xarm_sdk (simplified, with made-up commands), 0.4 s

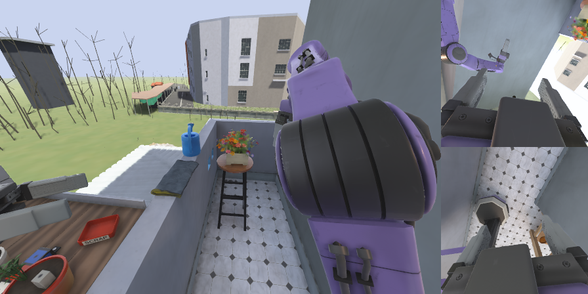R 412 -422 372, 0 0 -100, 0 -100 0, 94. L 418 103 376, 7 -99 -7, 98 8 -19, 94. Base. Head -27 26. Camera 136 -41 558, 80 -40 -45, -45 -89 0
right.set_servo_cartesian([411.8, -422.1, 372.1, -180.0, 0.2, 0.0])
right.set_gripper_position(850)
left.set_servo_cartesian([417.6, 102.7, 375.9, -110.5, 78.5, 164.1])
left.set_gripper_position(850)
base.move(0.0, 0.0, 0.0)
head.move(-26.6, 26.4)

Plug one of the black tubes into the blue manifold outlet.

right.set_servo_cartesian([408.0, -422.2, 373.6, -180.0, 0.0, 0.1])
left.set_servo_cartesian([413.8, 103.0, 377.7, -110.7, 78.7, 163.9])
base.move(39.8, 2.4, 7.5)
